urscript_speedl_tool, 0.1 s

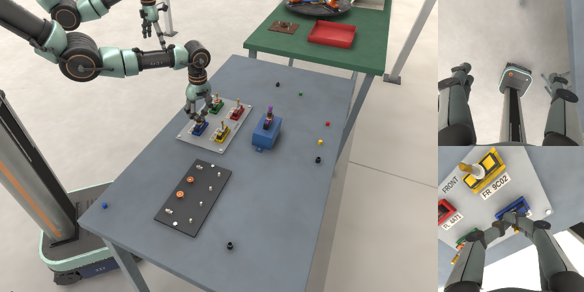R -70 626 784, 0 100 0, -84 -1 -54, 0, tips 0 -7 145, 12 -4 141, -12 15 148. L -278 518 1177, 0 100 0, 61 0 -79, 126, tips 0 75 145, 12 -74 147, -12 -74 147. Base. Camera 1512, 0 70 71, 100 0 0

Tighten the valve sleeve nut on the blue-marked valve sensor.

speedl(in_tool([0.002, 0.005, 0.001, 0.01, 0.01, -0.04]), a=5) # right
rq_move(255) # right
set_thumb([0.000, -0.041, 0.016]) # right
set_index([0.000, 0.012, 0.009]) # right
set_middle([0.000, 0.066, 0.020]) # right
speedl(in_tool([0.000, 0.000, 0.000, 0.00, 0.00, 0.00]), a=5) # left
rq_move(0) # left
set_thumb([0.000, 0.000, 0.000]) # left
set_index([0.000, 0.000, 0.000]) # left
set_middle([0.000, 0.000, 0.000]) # left
set_base([0.000, 0.000, 0.00])
